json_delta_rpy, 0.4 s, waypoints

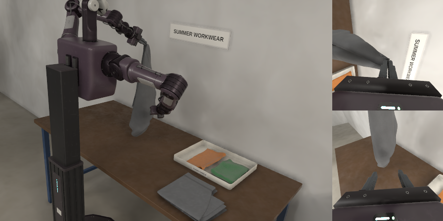R 403 -169 1111, 47 70 -53, 83 -56 0, 60. L 537 93 1483, 88 -3 -47, 47 -2 88, 3. Base. Camera -802 -1220 1757, 72 59 -36, 65 -75 8

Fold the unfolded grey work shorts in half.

{"right": {"position": {"x": -0.3, "y": -0.1, "z": 0.1}}, "left": {"position": {"x": -1.1, "y": -0.2, "z": 0.3}, "rotation": {"roll": 0.0, "pitch": -0.2, "yaw": 0.0}, "grip": 0.05}}
